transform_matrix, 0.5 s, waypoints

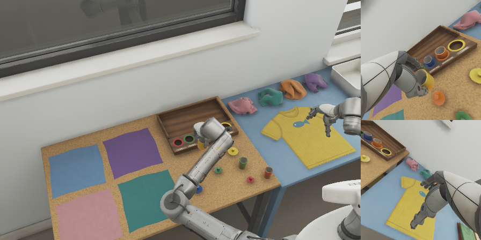R 549 -330 207, 0 0 -100, 100 0 0, 104, tips 9 -10 133, 25 112 135, 7 113 135, -11 113 131. L 737 155 118, -1 0 -100, -100 1 1, 45, tips 14 -20 134, 26 -81 136, 7 -81 135, -12 -46 60. Base. Camera -161 619 1338, 64 -25 -73, -38 -93 -2
right matrix: 0.000 1.000 -0.003 0.549 1.000 0.000 0.000 -0.330 0.000 -0.003 -1.000 0.207; gripper: 0.104; thumb: 0.009 -0.010 0.133; index: 0.025 0.112 0.135; middle: 0.007 0.113 0.135; ring: -0.011 0.113 0.131
left matrix: -0.008 -1.000 -0.008 0.737 -1.000 0.008 0.004 0.155 -0.004 0.008 -1.000 0.118; gripper: 0.045; thumb: 0.014 -0.020 0.134; index: 0.026 -0.081 0.136; middle: 0.007 -0.081 0.135; ring: -0.012 -0.046 0.060
base: 0.000 0.000 0.000

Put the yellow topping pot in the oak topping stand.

right matrix: 0.000 1.000 -0.001 0.549 1.000 0.000 0.001 -0.331 0.001 -0.001 -1.000 0.207
left matrix: -0.008 -1.000 0.001 0.836 -1.000 0.008 0.002 -0.020 -0.002 -0.001 -1.000 0.102; gripper: 0.030; thumb: 0.015 -0.037 0.131; index: 0.025 -0.072 0.134; middle: 0.007 -0.073 0.133; ring: -0.011 -0.046 0.060
